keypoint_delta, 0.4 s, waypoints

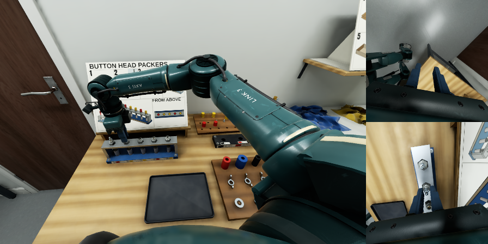R -230 376 371, 2 100 2, -18 -2 98, 16. L -436 256 7, -1 100 0, -50 0 86, 29. Base. Head -30 39. Camera 493, 0 63 78, 100 0 0

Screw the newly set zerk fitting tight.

R500500499511500504489500496 L500500500 B500500500
